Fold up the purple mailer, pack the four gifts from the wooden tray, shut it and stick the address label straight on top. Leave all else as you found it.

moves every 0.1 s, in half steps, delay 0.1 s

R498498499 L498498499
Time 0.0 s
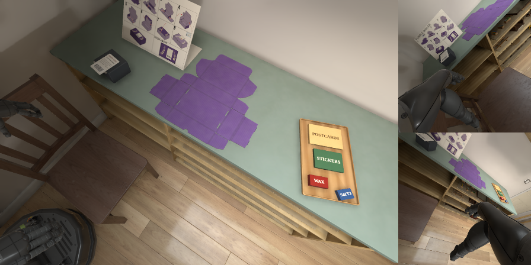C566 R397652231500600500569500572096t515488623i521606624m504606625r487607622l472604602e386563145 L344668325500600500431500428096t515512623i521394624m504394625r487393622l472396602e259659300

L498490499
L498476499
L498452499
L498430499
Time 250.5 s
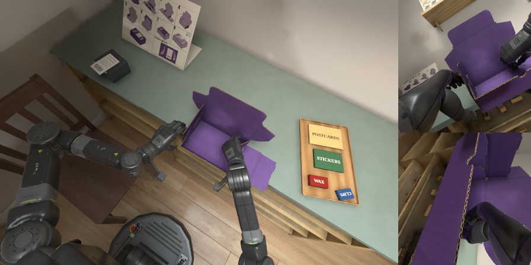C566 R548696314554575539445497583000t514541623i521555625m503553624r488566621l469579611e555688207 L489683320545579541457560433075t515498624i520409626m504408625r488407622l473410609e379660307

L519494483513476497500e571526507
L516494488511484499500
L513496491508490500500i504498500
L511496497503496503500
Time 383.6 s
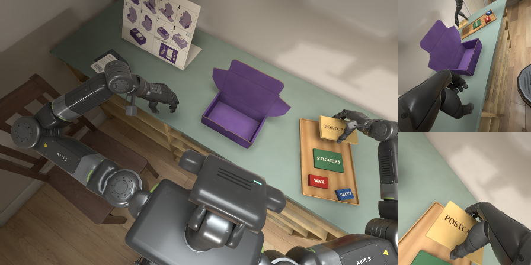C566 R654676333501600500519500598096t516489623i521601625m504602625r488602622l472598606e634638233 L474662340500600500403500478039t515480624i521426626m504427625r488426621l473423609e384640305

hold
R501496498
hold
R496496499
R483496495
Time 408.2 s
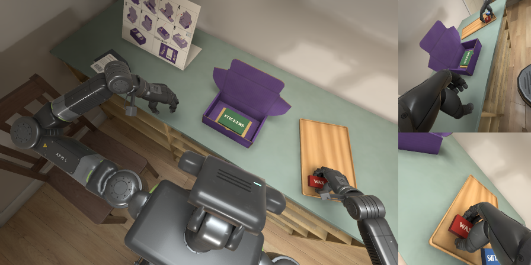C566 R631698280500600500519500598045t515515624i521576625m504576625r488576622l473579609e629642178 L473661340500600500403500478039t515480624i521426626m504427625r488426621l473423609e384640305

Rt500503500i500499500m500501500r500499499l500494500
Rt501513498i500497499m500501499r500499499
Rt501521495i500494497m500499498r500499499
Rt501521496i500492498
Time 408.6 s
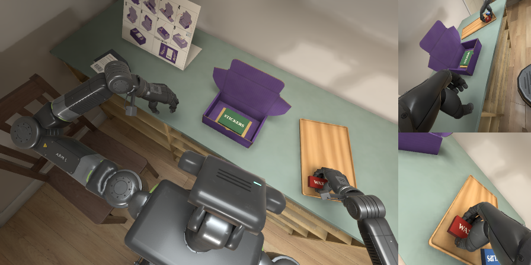C566 R631698280500600501519499598042t515516625i521572626m504573625r488572622l473570609e629642178 L473661340500600500403500478039t515480624i521426626m504427625r488426621l473423609e384640305

Rt501522495i500487497m501493498l500499500
Rt500521496l500497500
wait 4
R500500500
R500492500
R500480500500498500500
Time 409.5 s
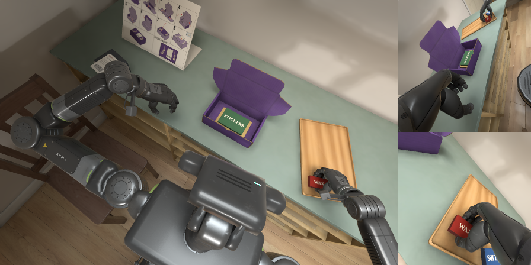C566 R631698280500600500519500598040t516518624i521573625m504572625r488572622l473568609e629642178 L473661340500600500403500478039t515480624i521426626m504427625r488426621l473423609e384640305

R500456500
R500434500
R500416500
R500410500
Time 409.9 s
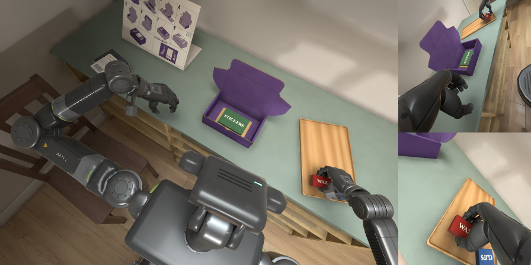C566 R631690280500600500518500598040t516518624i521573625m504572625r488572622l473568609e629642178 L474661340500600500403500478039t515480624i521426626m504427625r488426621l473423609e384640305

R500424500
R500448500
R500472500
hold
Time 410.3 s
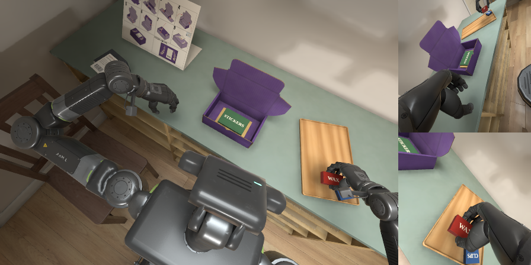C566 R632676280500600500518500598040t516518624i521573625m504572625r488572622l473568609e629641179 L474661340500600500403500478039t515480624i521426626m504427625r488426621l473423609e384640305

hold
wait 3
R499500502
hold
hold
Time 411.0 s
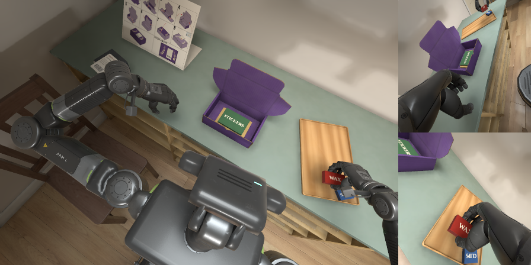C566 R631674280500600500518500598040t516518624i521573625m504572625r488572622l473568609e629641179 L474661340500600500403500478039t515480624i521426626m504427625r488426621l473423609e384640305

hold
R492496514500496500500
R484494533500492500500
R471492558500484500500
R463490579500480500500
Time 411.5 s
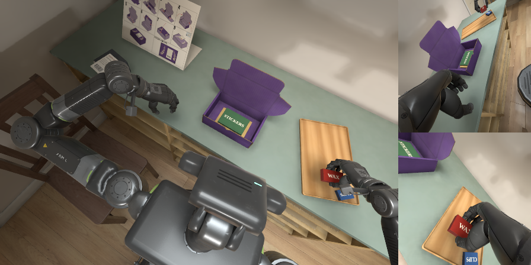C566 R630674283500600500516500599040t516518624i521573625m504572625r488572622l473568609e631640182 L474661340500600500403500478039t515480624i521426626m504427625r488426621l473423609e384640305

R455486595500474500500
R450486602500472500500
R448486604500472500500
R447486599500472500500e506488612
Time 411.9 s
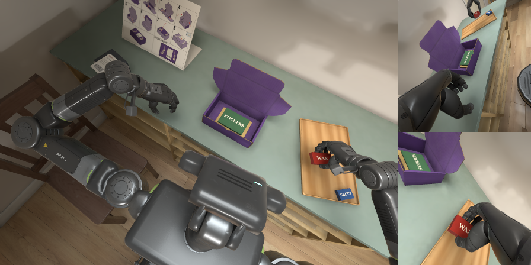C566 R622672301500600500499500600040t516518624i521573625m504572625r488572622l473568609e636639202 L474661340500600500403500478039t515480624i521426626m504427625r488426621l473423609e384640305

R442488588502472499500e499488601
R429488574502472499500e493492592
R414492548502472501500t499521495r501497499e490494572
R399494528502472501500e490494559
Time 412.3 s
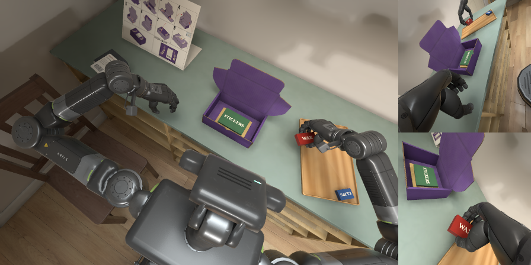C566 R610670320501600500479500598040t516518624i521573625m504572625r488572622l473568609e636638223 L474662340500600500403500478039t515480624i521426626m504427625r488426621l473423609e384640305

R390498513500470500500e490496551
R387498510500470500500e486498556
R389496519502470501500e479494567
R392500530502470501500e474498576
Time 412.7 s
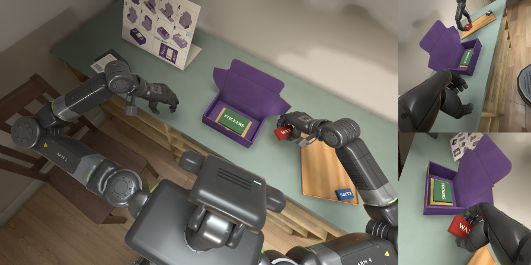C566 R588670324501600500459501591040t515518624i521572625m504572625r488572622l473568609e634637235 L473661340500600500403500478039t515480624i521426626m504427625r488426621l473423609e384640305

R400500545500468500500e465500588
R403500556500468500500e455500595
R405500563499466502500e446502597
R407502565501466502500e437506597
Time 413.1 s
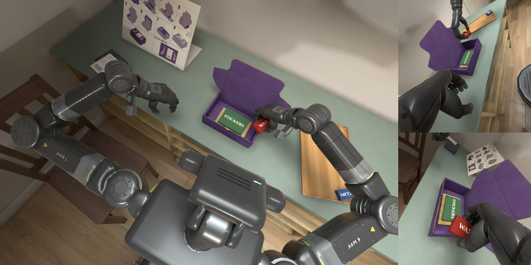C566 R567670333501600500440501580040t515518624i521572625m504572625r488572622l473568609e627636252 L473661340500600500403500478039t515480624i521426626m504427625r488426621l473423609e384640305

R409500564502468501500e431506591
R412504562502468501500e424506585
R425520552502474501500
R443540540502480501500t501521496i499488498m499493499r500498500
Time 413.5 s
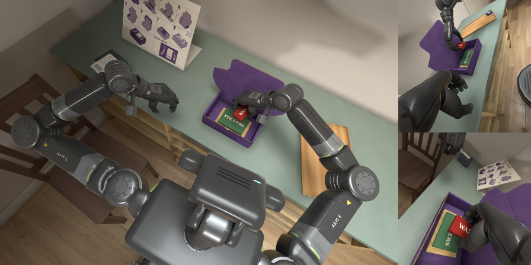C566 R548671347500600500423500564040t515518624i521572625m504572625r488572622l473568609e613637271 L473661340500600500403500478039t515480624i521426626m504427625r488426621l473423609e384640305

R467560522502488501500
R487568509
R498564499
R501552496
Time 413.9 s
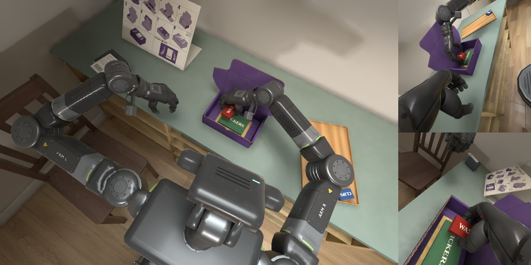C566 R540682353500600500417500556040t515518624i520572626m503572626r488572622l473568609e605644278 L473662340500600500403500478039t515480624i521426626m504427625r488426621l473423609e384640305

R501540496
R501528498
R501518498
R501508498e498498501
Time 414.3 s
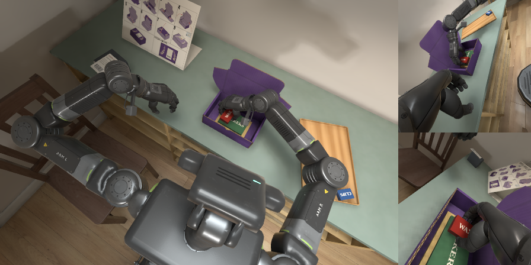C566 R540691353500600500417500556040t515518624i520572626m503572626r488572622l473568609e605649277 L473662340500600500403500478039t515480624i521426626m504427625r488426621l473423609e384640305

R501502498
hold
hold
hold
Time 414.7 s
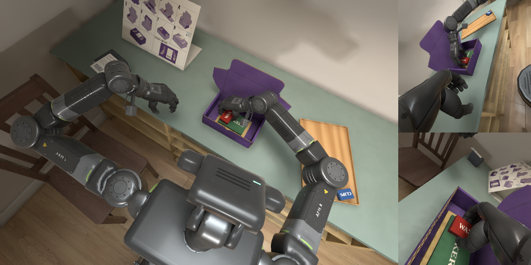C566 R540692353500600501417500556040t515518624i520572626m503572625r488572622l473568609e605649277 L473662340500600500403500478039t515480624i521426626m504427625r488426621l473423609e384639305

R501498498
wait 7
Rt501515498i500492499m501496499
Rt500504500i500498500m500499500r500499500
Rt500499500i500501500m500501500r500501500l500501500
Rt500499500i500501500m500501500r500502500l500502500
Rt500499500i500502500m500502500r500503500l500503500
Rt500498500i500502500m500503500r500503500l500503500
Rt500494500i500507500m500507500r500507500l500508500
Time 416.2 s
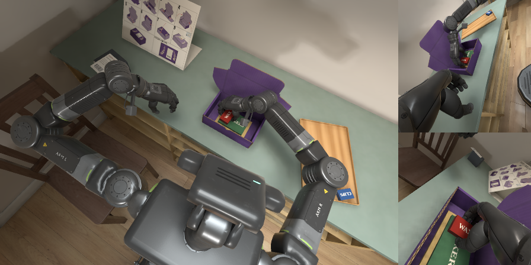C566 R540692353500600500417500556044t515515625i520575626m503574626r488575622l473570609e605649277 L473662340500600500403500478039t515480624i521426626m504427625r488426621l473423609e384639305

Rt500492500i500508500m500508500r500509500l500515500
Rt500492500
Rt500495499r500503500l500506500
Rt500499500m501501500l500501500
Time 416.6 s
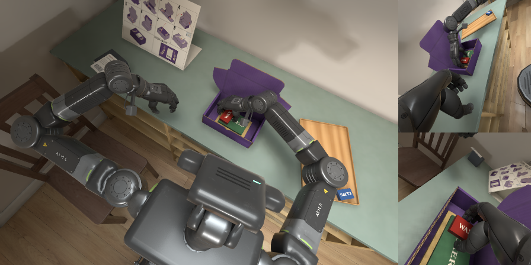C566 R540692353500600500417500556060t515507625i521582626m503582626r488583622l473585609e605649277 L473662340500600500403500478039t515480624i521426626m504427625r488426621l473423609e384639305

Rt500503500
R501496498t500504500
R501494496
R501486496t500502500
R501468496500498500500
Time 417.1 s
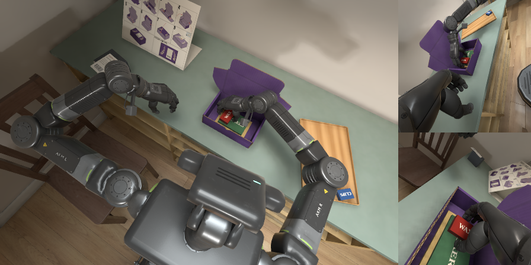C566 R540692353500600500417500556058t515510624i521583626m504583626r488584622l473585609e605649277 L473662340500600500403500478039t515480624i521426626m504427625r488426621l473423609e384639305

R501446498
R501426496500500500500
R507418491500504500500
R521424483500512500500
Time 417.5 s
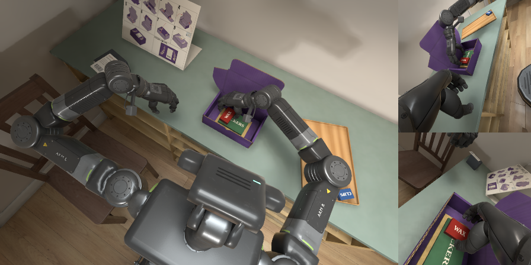C566 R540683353500600500417500556057t515511624i521583626m504583626r488584622l473585609e605644278 L473662340500600500403500478039t515480624i521426626m504427625r488426621l473423609e384639305

R537440473500520500500e533458470
R553466461500530500500
R564484451500536500500
R569494447500540500500
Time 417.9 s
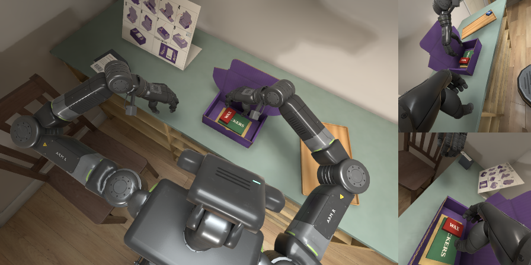C566 R546671348500600501425500566057t515511624i521583626m504583626r488584622l473585609e611636272 L473662340500600500403500478039t515480624i521426626m504427625r488426621l473423609e384639305

R571494447500540500500
R571496447500540500500
R571498447498540499500e545486428
R571496447498542499500
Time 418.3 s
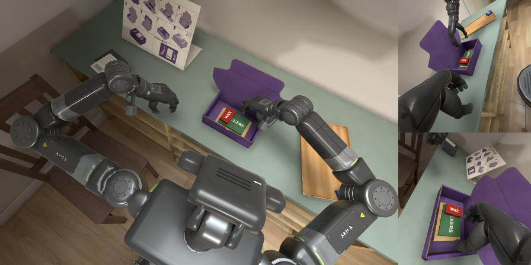C566 R561670338500600501446499584057t515511624i521583626m504583626r488584622l473585609e623635258 L473662340500600500403500478039t515480624i521426626m504427625r488426621l473423609e384639305

R570494449500542500500
R572496450500540500500
R575496455500540500500
R581496463498540499500
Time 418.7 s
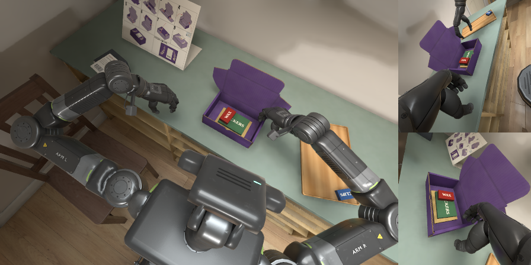C566 R575670328500600501473499596057t515511624i520583626m504583626r488584622l473585609e630633243 L473662340500600500403500478039t515480624i521426626m504427625r488426621l473423609e384640305

R583498469498540499500e516494444
R587498472500540500500
R588498475500542500500
R590498475500542500500
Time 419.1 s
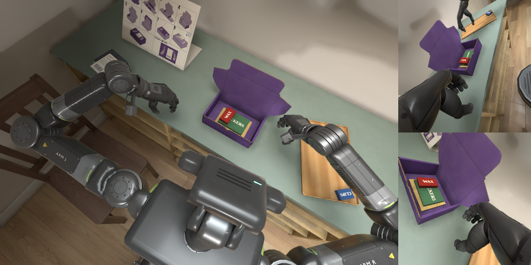C566 R592670322500600500501500600057t515511624i520583626m504583626r488584622l473585609e634633231 L473662340500600500403500478039t515480624i521426626m504427625r488426621l473423609e384639305

R588498477500540500500
R588498475500540500500
R588500475498540499500
R587500472499542498500e503496468
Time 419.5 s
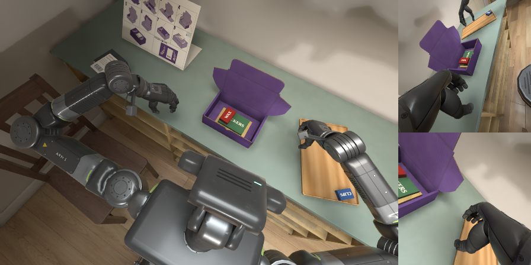C566 R609670317500600500529500596057t515511624i520583626m504583626r488584622l473585609e636634222 L474662340500600500403500478039t515480624i521426626m504427625r488426621l473423609e384639305

R583500469501542498500
R575500457501542498500
R568504444500540500500
R559506431500540500500
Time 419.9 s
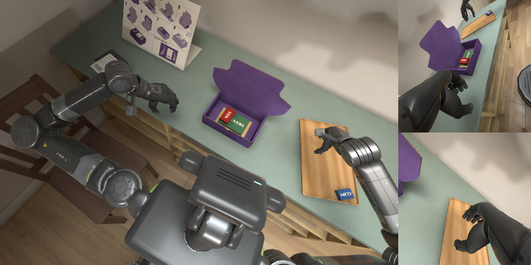C566 R626670311500600500556500583057t515511624i520583626m504583626r488584622l473585609e636634215 L474662340500600500403500478039t515480624i521426626m504427625r488426621l473423609e384640305

R555508424500540500500
R551510421500540500500
R552510419498540499500
R551508421498540499500
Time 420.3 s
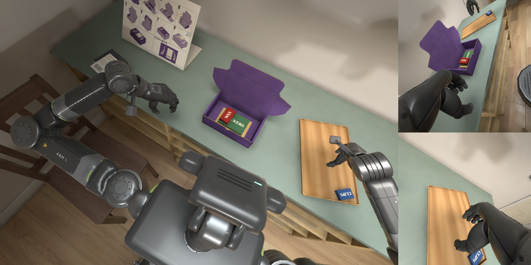C566 R638672296500600500577500564057t515511624i520583626m504583626r488584622l473585609e636637203 L474661340500600500403500478039t515480624i521426626m504427625r488426621l473423609e384640305

R551508421500540500500
R553510421500540500500
R551512423498540499500
R544518431498536499500
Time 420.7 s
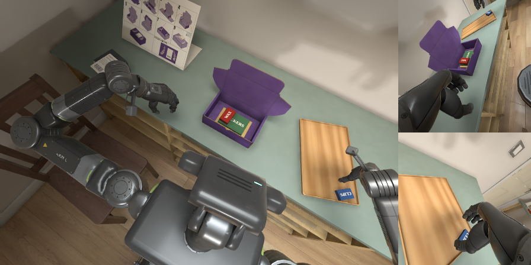C566 R649674280500600500592500540057t515511624i520583626m504583626r488584622l473585609e634639192 L474661340500600500403500478039t515480624i521426626m504427625r488426621l473423609e384640305

R535524448500528500500
R522528465500518500500
R511524482498510499500
R504514495
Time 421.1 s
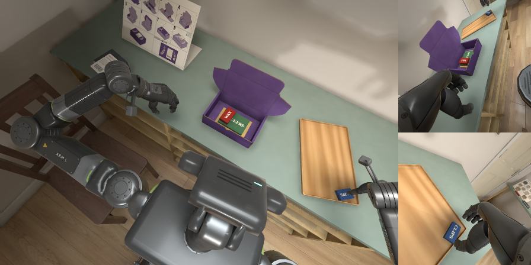C566 R656679269500600500598500520057t515511624i520583626m504583626r488584622l473585609e632640185 L474661340500600500403500478039t515480624i521426626m504427625r488426621l473423609e384640305

hold
hold
R498498499t500499500l500501500
R498504499t500494500i501506499m500506499r499506500l500506499
R498512501502502501500t500493500i501507499m500507499
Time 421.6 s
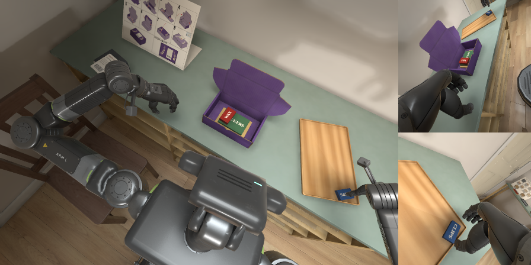C566 R657681268500600499598500519057t515511624i520583626m504583626r488584622l473585609e632641185 L474661340500600500403500478039t515480624i521426626m504427625r488426621l473423609e384640305

R499526504502504501500t500495500i500505500m500505500
R498538506l500501500
R496548505500504500500
R497550503r500501500
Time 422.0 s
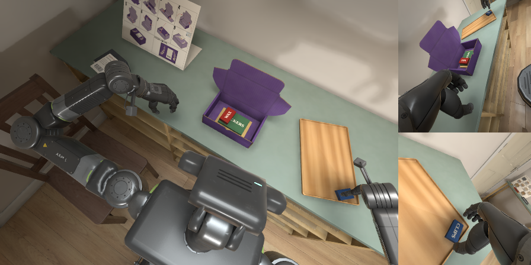C566 R657686269500600500599500517070t515504624i521590626m504589625r487589622l473591608e632641185 L474661340500600500403500478039t515480624i521426626m504427625r488426621l473423609e384640305

R498544501
R500534500
R500522500
R500512500
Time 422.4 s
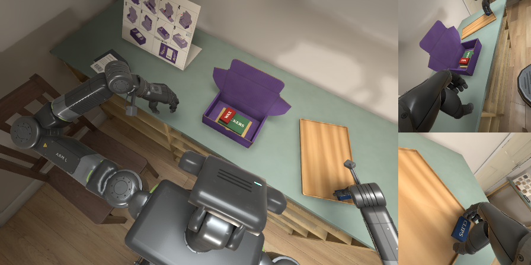C566 R656695269500600500599500516070t515504624i521589626m504589625r487590622l473591608e632642186 L474661340500600500403500478039t515480624i521426626m504427625r488426621l473423609e384640305

R500504500
hold
hold
hold
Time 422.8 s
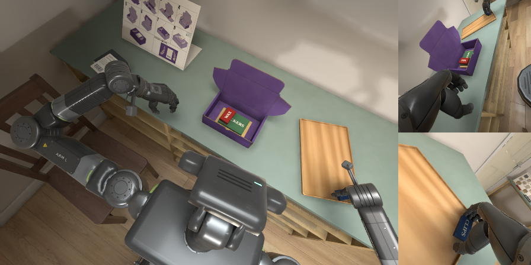C566 R656697269500600500599500516070t515504624i521589626m504589625r487590622l473591608e632642186 L474661340500600500403500478039t515480624i521426626m504427625r488426621l473423609e384640305

Rt500506500i500496500m500494500r500495500l500495501
Rt500512500i500490500m500489500r500490500l500489501
Rt500512500i500489500m500488500r500489500l500488500
Rt500511500i500489500m500488500r500488500l499490500
Rt500504500i500500499m500500499r500500499l499500500
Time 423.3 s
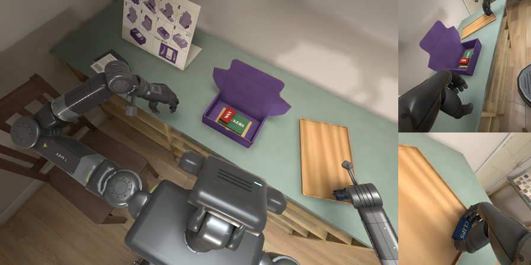C566 R656697269500600500599500516056t515510625i521582626m504581626r487580622l473579609e632642186 L474661340500600500403500478039t515480624i521426626m504427625r488426621l473423609e384640305

Rt500514499i500498500m500500499r501499499
Rt501523497i500495499m500499498r501499499
Ri500492499m500495499r500498500
Rt500521497i500488499m500492499l500498500
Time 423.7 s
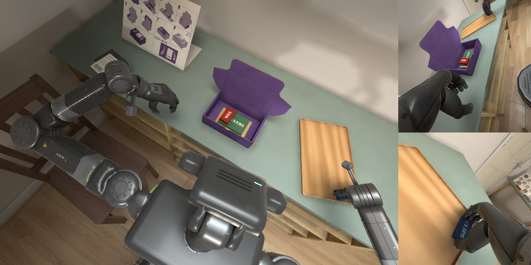C566 R656697269500600500599500516055t516513625i521583625m504583625r487581621l472580610e632642186 L474661340500600500403500478039t515480624i521426626m504427625r488426621l473423609e384640305

Rm500491499
Rr501497500
Rm500492499
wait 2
R498494499
R498486499
R500468500
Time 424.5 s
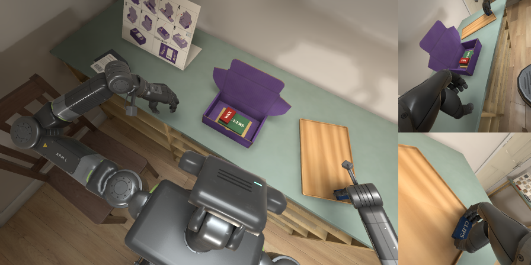C566 R656697269500600500599500516055t516512625i521582625m504582625r488581622l472578610e632642186 L474661340500600500403500478039t515480624i521426626m504427625r488426621l473423609e384640305

R500448500
R500428500
R498412499t499521497
R500418500
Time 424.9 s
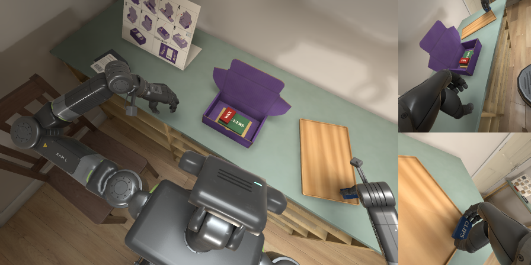C566 R656685269500600500599500516055t516512625i521582625m504582625r488581622l472578610e632641186 L474661340500600500403500478039t515480624i521426626m504427625r488426621l473423609e384640305

R500438500e504488507
R500464500e503490505
R500482500e503492503
hold
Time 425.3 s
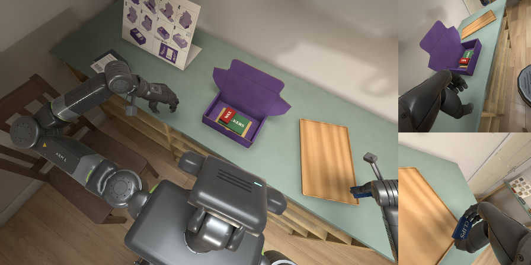C566 R656674269500600500599500516055t515512625i521582625m504582626r488581622l472578610e632639187 L474661340500600500403500478039t515480624i521426626m504427625r488426621l473423609e384639305

hold
hold
R490498512500498500500
R481496530500492500500
R466492555500484500500
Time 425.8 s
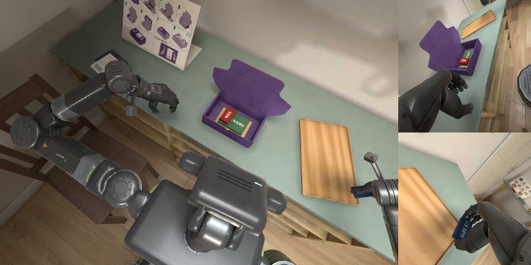C566 R656674270500600500599500516055t515512625i521582625m504582626r488581622l472578610e633639188 L474661340500600500403500478039t515480624i521426626m504427625r488426621l473423609e384639305

R455488572500480500500
R447488585500476500500
R443486592501474498500
R442486594502472499500e507480577
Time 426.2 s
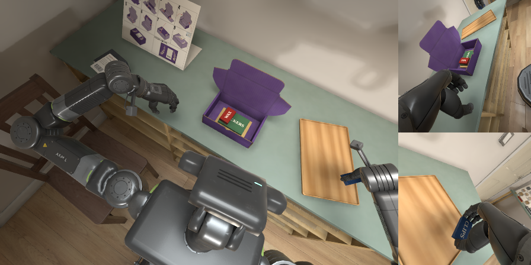C566 R648672284500600500596500529055t515512625i521582625m504582626r488581622l472578610e635637199 L474661340500600500403500478039t515480624i521426626m504427625r488426621l473423609e384639305

R441486593502472501500
R438486588502472501500
R430492578500472500500
R419492560500472500500
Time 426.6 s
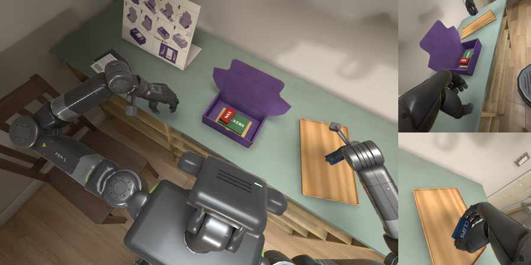C566 R636670303500600500588500547055t515512625i521582625m504582626r488581622l472578610e636634215 L474662340500600500403500478039t515480624i521426626m504427625r488426621l473423609e384639305

R407494542500472500500e494488552
R397494527502472501500e491484545
R393496520502472501500
R391494517502472501500
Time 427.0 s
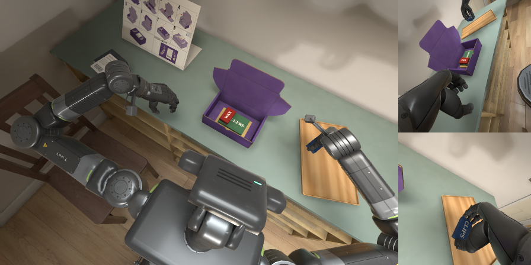C566 R617670313500600500577500564055t515512625i521582625m504582626r488581622l472578610e635632227 L474662340500600500403500478039t515480624i521426626m504427625r488426621l473423609e384640305

R389500519500470500500
R395500527500470500500e480490563
R396500537499470502500e474488572
R403498548499470502500e469490574
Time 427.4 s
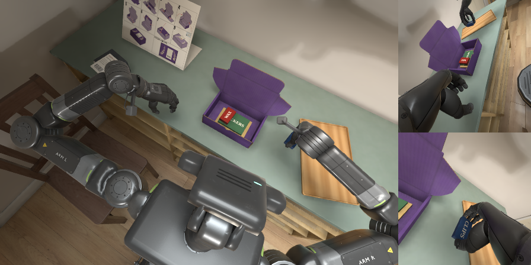C566 R595669318501600500563499578055t515512625i521582625m504582626r488581622l472578610e632630238 L473662340500600500403500478039t515480624i521426626m504427625r488426621l473423609e384639305

R407500557500470500500e463494579
R410500562502470501500e457498579
R411502564502470501500e454500576
R412500562502470501500e451500571
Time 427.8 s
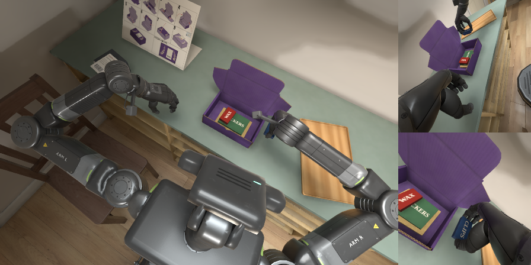C566 R576670329500600500545500589055t515512625i521582625m504582626r488581622l472578610e624629254 L473662340500600500403500478039t515480624i521426626m504427625r488426621l473423609e384640305

R413506559500470500500t498521497m501492499r500497500e450504567
R425520552501474502500e455512556
R445536539501480502500
R469556522502488501500
